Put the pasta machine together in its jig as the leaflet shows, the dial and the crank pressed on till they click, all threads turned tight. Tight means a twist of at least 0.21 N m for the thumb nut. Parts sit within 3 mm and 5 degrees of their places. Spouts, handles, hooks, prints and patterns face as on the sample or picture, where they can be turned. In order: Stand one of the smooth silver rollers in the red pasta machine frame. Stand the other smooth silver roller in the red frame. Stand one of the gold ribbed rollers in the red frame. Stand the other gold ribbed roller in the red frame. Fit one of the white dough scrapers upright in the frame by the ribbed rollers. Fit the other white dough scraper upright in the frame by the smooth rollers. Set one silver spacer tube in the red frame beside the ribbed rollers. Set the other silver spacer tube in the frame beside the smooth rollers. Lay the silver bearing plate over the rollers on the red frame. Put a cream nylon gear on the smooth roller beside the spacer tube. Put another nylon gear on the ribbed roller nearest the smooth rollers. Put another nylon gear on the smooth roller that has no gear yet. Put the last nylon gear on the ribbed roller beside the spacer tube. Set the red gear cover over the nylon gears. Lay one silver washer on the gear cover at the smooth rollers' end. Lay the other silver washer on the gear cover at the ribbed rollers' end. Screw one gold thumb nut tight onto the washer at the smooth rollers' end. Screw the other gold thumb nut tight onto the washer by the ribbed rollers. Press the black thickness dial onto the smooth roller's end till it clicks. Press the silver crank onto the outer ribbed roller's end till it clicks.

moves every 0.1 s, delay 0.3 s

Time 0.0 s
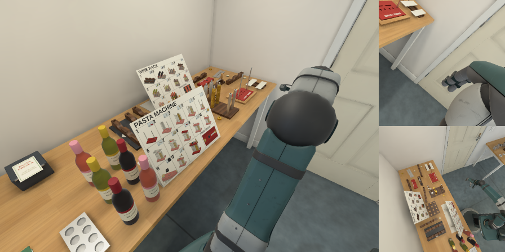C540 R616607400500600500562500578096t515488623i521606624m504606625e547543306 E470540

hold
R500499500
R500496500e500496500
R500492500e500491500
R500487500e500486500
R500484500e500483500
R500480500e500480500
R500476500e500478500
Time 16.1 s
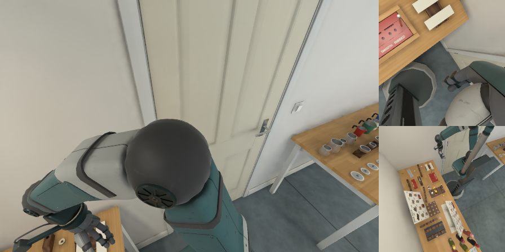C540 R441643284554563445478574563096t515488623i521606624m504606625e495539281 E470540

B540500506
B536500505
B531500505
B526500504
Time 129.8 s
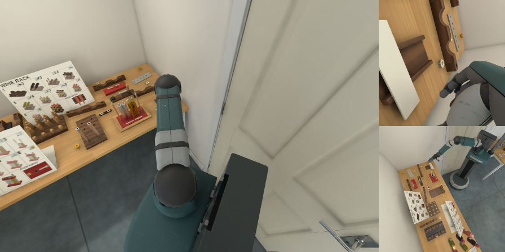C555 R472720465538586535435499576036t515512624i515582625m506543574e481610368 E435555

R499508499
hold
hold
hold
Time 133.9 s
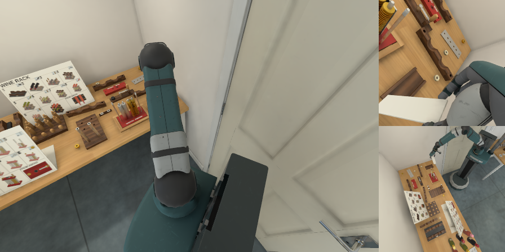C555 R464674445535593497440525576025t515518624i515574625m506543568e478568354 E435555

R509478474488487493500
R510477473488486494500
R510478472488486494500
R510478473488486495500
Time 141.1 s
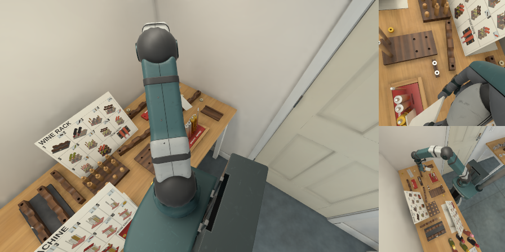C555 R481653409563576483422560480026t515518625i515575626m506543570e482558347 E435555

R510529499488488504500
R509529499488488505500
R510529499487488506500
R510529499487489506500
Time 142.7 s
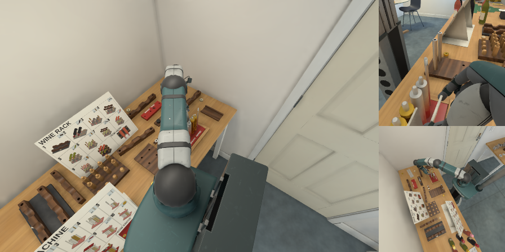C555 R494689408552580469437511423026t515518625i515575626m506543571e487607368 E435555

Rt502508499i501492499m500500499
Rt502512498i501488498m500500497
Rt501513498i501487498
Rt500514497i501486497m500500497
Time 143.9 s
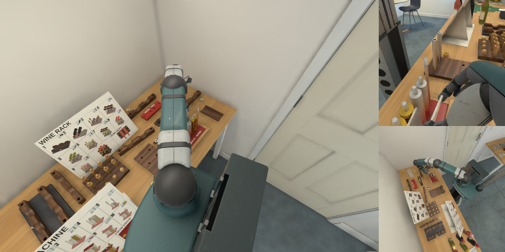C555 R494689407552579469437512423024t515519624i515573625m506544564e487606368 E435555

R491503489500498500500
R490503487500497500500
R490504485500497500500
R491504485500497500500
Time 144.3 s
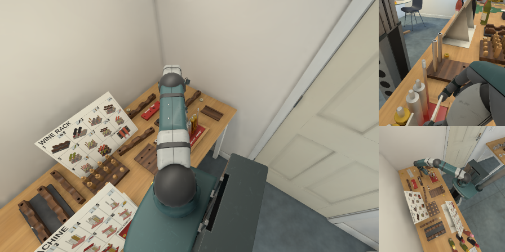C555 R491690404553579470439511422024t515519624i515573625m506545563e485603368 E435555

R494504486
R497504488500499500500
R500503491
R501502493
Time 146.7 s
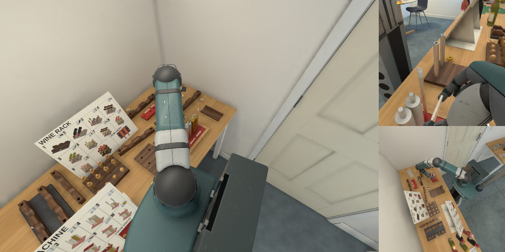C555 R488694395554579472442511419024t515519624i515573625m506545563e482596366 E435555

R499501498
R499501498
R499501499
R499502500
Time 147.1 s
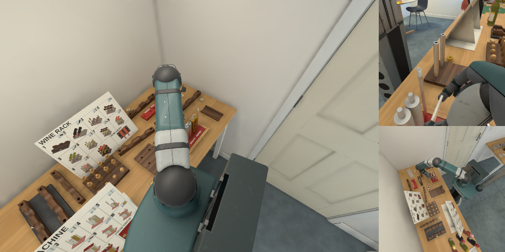C555 R488695395554579472442511419025t514519624i515573625m506545563e482595366 E435555

R500502500
R501502500
hold
R501501500
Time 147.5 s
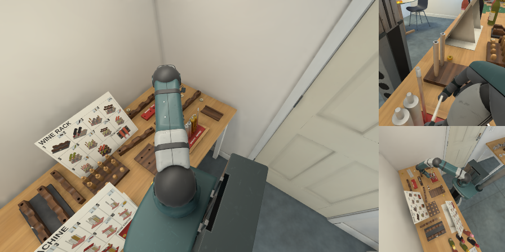C555 R487695394554579472442511419025t514519624i515573625m506545563e481596366 E435555

hold
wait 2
R503500501499500501500t501511498i502489498
R505500502497500501500t501510499i502491499
R507500502497500501500t501509499i502492499
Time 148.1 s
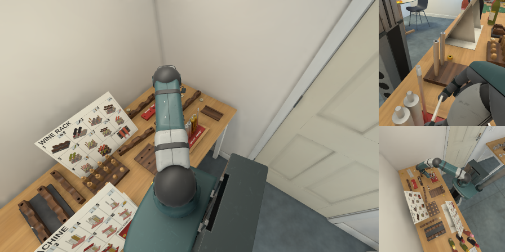C555 R488696395554579472442511419025t514519624i515573625m506545563e482596366 E435555

R506501502497500502500t501508499i501492499
R506500502497500502500t500507499i500493499
R505501501m500500501
R504503501498500501500t500506499
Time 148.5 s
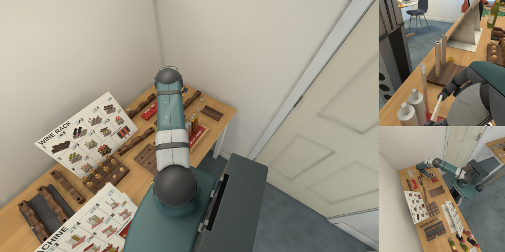C555 R490696395552579469442507419025t515519625i516574626m506545563e483599367 E435555

R502505500i501493499
Rm500500501
Ri501494499
R499500500m500500501
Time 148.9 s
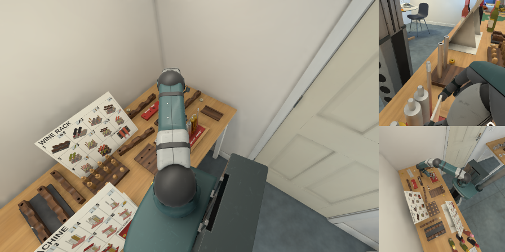C555 R492697396551579467442503419025t515519624i515574626m506545564e485602368 E435555

hold
Rt500504499i500496499
Rt500501500i500498500
Rt500499500i500501500
Rt500497500i500503500
Rt500495500i500505500
Ri500505500m500499504
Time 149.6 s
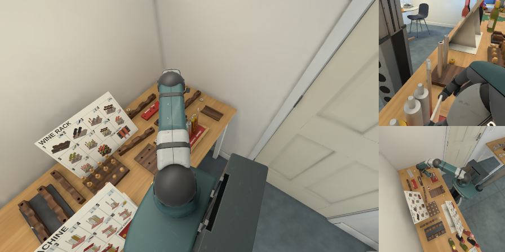C555 R492697396551579467442504419027t515518624i515575625m506545565e485603368 E435555

Rt500498500m500500506
Ri500501500m500500506
R500499500m500500505
R500494500
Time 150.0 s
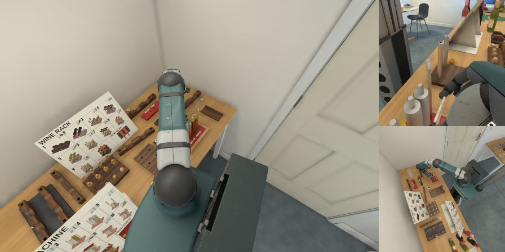C555 R492697396551579467442504419033t515513624i515580625m506544569e485603368 E435555

R500488500
R497483502m500500501
R495480503500499500500
R493480504500498500500
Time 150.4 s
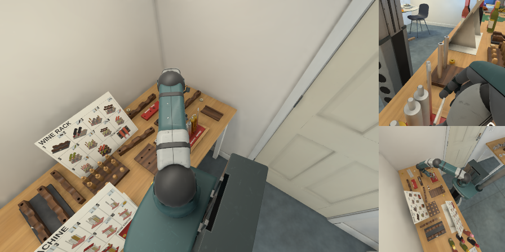C555 R492695396551579467442504419034t515513624i515580625m506544573e485601367 E435555

R493482505
R495489503
hold
R500499500500500500500
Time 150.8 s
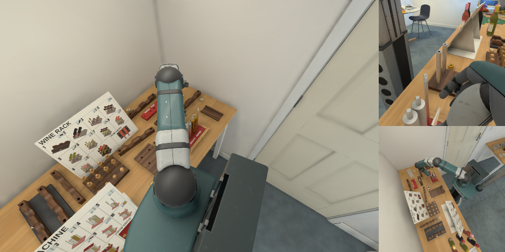C555 R489687397552579468443504418034t515513624i515580625m506544574e483596367 E435555

hold
hold
Rt500498501i501504501m500500505
Rt500490501i503512501m499504522
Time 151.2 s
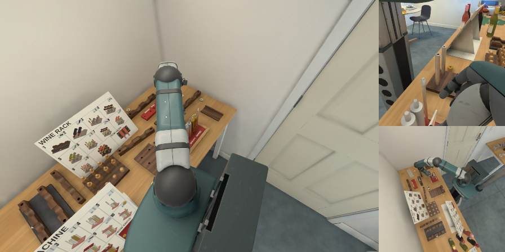C555 R489686398552579468443504418034t515513624i515580625m506544574e483596366 E435555

Rt500481500i505517501m498526543
Rt501479498i506520498m500552543
Rt501485497i506513497m501555525
Rm502535506
Rm501516500
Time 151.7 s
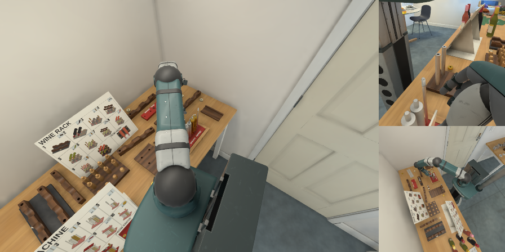C555 R489686398552579468443504418063t515499625i519596627m504557611e483596366 E435555

hold
Rt500499500
hold
Rt500506502i501500500m500497500
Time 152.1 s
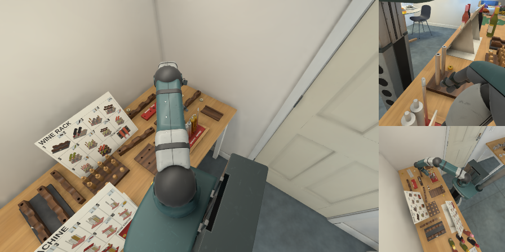C555 R489686398552579468443504418096t515488623i523602626m506605625e483596366 E435555

R498494499501500499500t500518502i501491500m500489500
R496488498503501498500m500489499
R492488496506503495500t500512500i500493499m500489500
R487494494509505493500t500510499i500492499m500488500
R483498493511506491500t500512499i500490499m500488500
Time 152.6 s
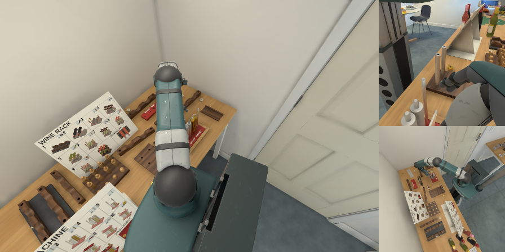C555 R488684397553579469443505418082t515499625i524595627m506598626e482593365 E435555

R480499492513507491500t500512500i500489500m500488500
R480499491514508491500t500504500i500489500m500489500
R480498491515509492500t500502500i500495500m500495500
R481498491515510492500t500498500i500499500
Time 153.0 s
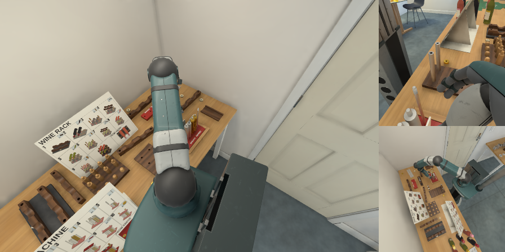C555 R483682395559577475439522424055t515514624i524584625m506584625e478583362 E435555

R481499492515511493500t500503500i500499500m500499500
R481499492514511495500t500501500i500498500m500498500
R481499491515511496500t500502500
R482498491515512497500
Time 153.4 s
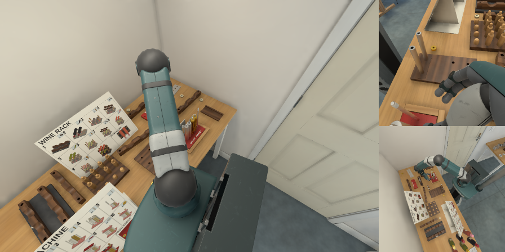C555 R474681392565574482434544439045t516517624i524577625m506577625e473572356 E435555

R482498491514513498500t500503500i500499500m500499500
R482498492514513499500t500501500
R481499491514513500500
R481498491514513501500
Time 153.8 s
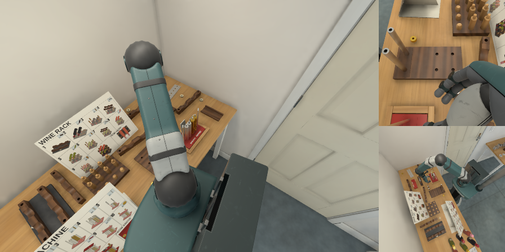C555 R465681388567573487429559462041t516519624i524575625m506575625e469564349 E435555

R481498490513514502500
R482498490513514503500
R482498490512514504500
R482498490512514505500
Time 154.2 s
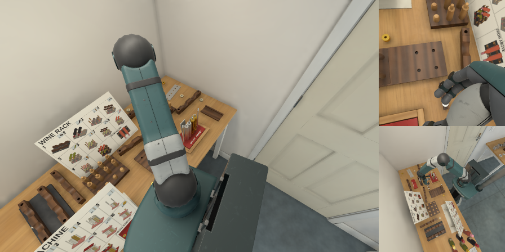C555 R457680385565575489424564488040t516520624i524574625m506574625e467557342 E435555

R481498489511514506500
R481498489511514507500
R482498489510514508500
R482498488510514508500
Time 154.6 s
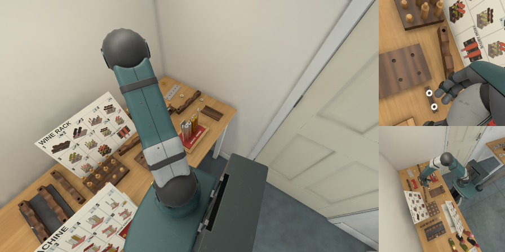C555 R449680380559580490421560516040t516520624i524574625m506574625e466551335 E435555

R481497487509514509500
R481498487509514510500
R482498487508513511500
R482498487508513512500
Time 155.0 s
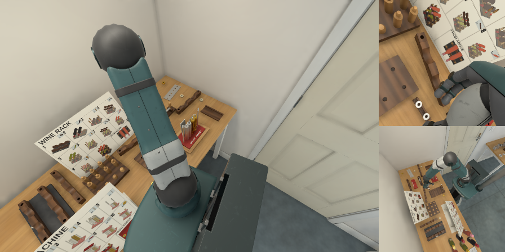C555 R441679376548588491421547539040t516520624i524574625m506574625e465546328 E435555

R482498487507513513500
R482499487506513513500
R483499487505512514500
R483499488505511514500
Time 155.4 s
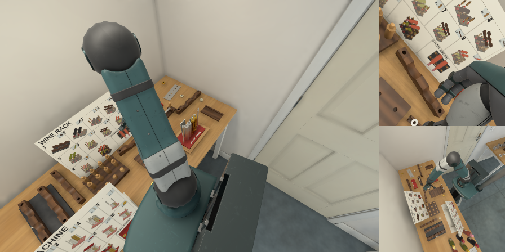C555 R433679371531595494424528559040t516520624i524574625m506574625e464543323 E435555

R484498488504510514500
R487499490503508512500
R490499493502506509500
R494500496501503505500
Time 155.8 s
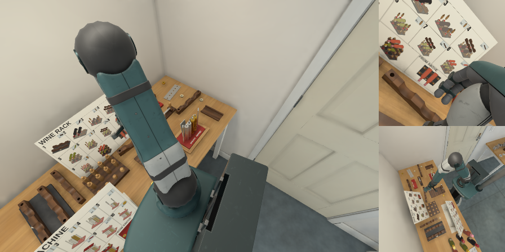C555 R425678366511599498432509573040t516520624i524574625m506574625e463543320 E435555

R497500498
hold
hold
hold
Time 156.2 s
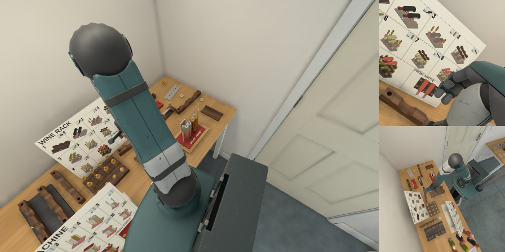C555 R421678364500600500437500578040t516520624i524574625m506574625e462543320 E435555

B495500499
B483500498
B468500497
R503498499500501501500 B455500495
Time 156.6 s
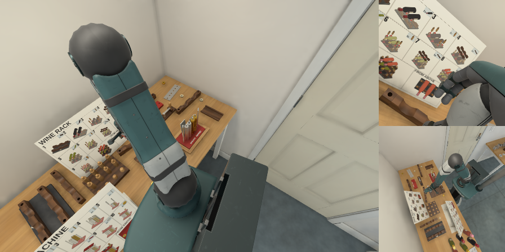C555 R422678364500600500437500577040t516520624i524574625m506574625e462543320 E435555

B446500494
B439500493
B436500493
B436501493
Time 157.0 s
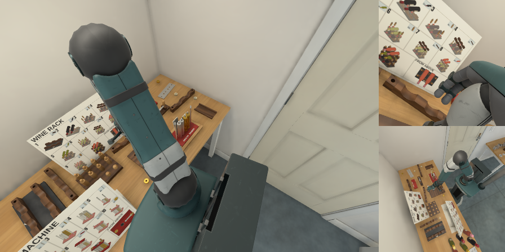C555 R421678364500600500437500578040t516520624i524574625m506574625e462543320 E435555

B441501493
B448500495
B459500497
B472500497
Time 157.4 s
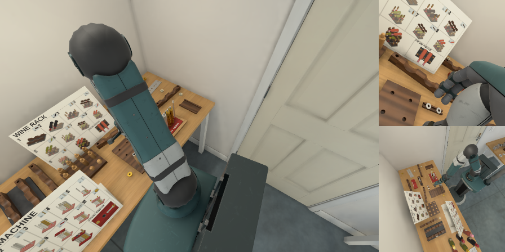C555 R421678364500600500437500578040t516520624i524574625m506574625e461543320 E435555

B487500498
hold
hold
hold
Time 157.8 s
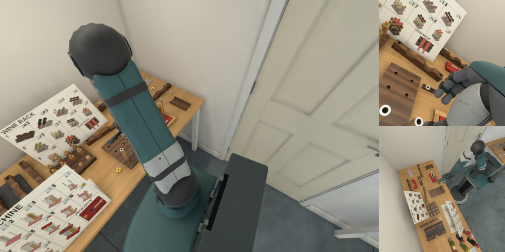C555 R421678364499600500437500578040t516520624i524574625m506574625e461543320 E435555

hold
hold
hold
R500498500
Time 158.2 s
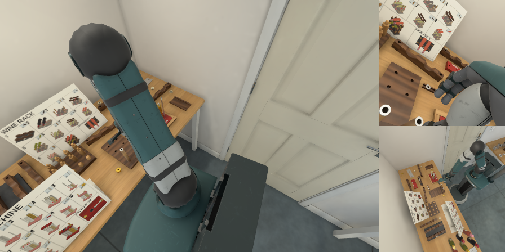C555 R421678364500600500437500578040t516520624i524574625m506574625e461543320 E435555

R501495500
R501497500
R500503500
R500511500
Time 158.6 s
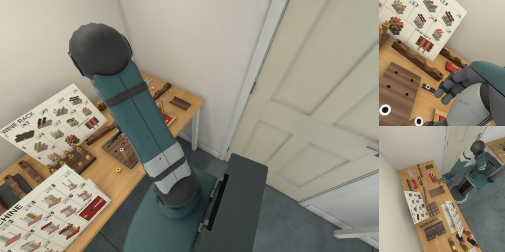C555 R421677364500600500437500578040t516520624i524574625m506574625e462542319 E435555

R501515501
R502518501
R501519500
R500513500
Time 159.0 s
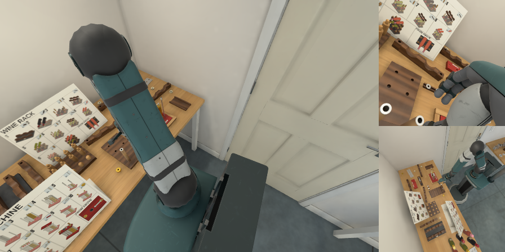C555 R422681364500600500437500578040t516520624i524574625m506574625e460544322 E435555

R500505500
hold
hold
hold
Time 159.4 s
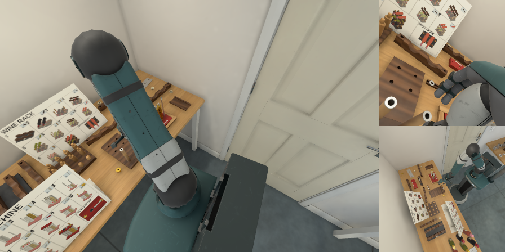C555 R422686364500600500437500578040t516520624i524574625m506574625e457548326 E435555

hold
R500507501
R501515502
R501521502
